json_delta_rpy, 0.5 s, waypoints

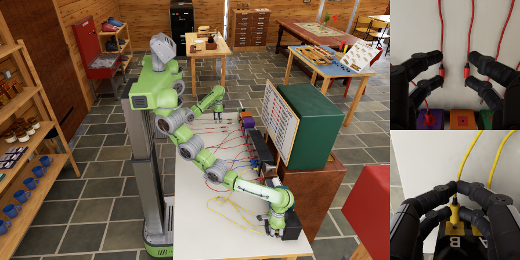R 547 -524 845, -1 0 -100, -6 100 0, 0, tips 18 -2 147, 18 7 147, -18 10 145, -18 -12 145. L 400 411 903, 0 0 -100, 0 100 0, 30, tips 18 23 147, 18 -23 147, -18 -23 147, -18 23 147. Base. Camera 170 -1158 1918, 2 82 -57, 100 -5 -3

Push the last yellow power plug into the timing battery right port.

{"right": {"position": {"x": 8.6, "y": 0.8, "z": 0.4}, "rotation": {"roll": 0.0, "pitch": -0.3, "yaw": 0.1}, "thumb": {"thumb_x": 0.2, "thumb_y": 35.0, "thumb_z": -27.0}, "index": {"index_x": 0.0, "index_y": -47.4, "index_z": -41.3}, "middle": {"middle_x": 0.0, "middle_y": -42.8, "middle_z": -32.7}, "ring": {"ring_x": 0.0, "ring_y": 43.5, "ring_z": -33.2}}, "left": {"position": {"x": -0.8, "y": 0.1, "z": 0.3}, "thumb": {"thumb_x": 0.0, "thumb_y": -0.4, "thumb_z": 0.5}, "index": {"index_x": 0.0, "index_y": 0.2, "index_z": 0.1}, "middle": {"middle_x": 0.0, "middle_y": 0.3, "middle_z": 0.1}, "ring": {"ring_x": 0.0, "ring_y": -0.3, "ring_z": 0.1}}, "base": {"forward": 0.1, "left": 0.2, "turn_left": 0.0}}
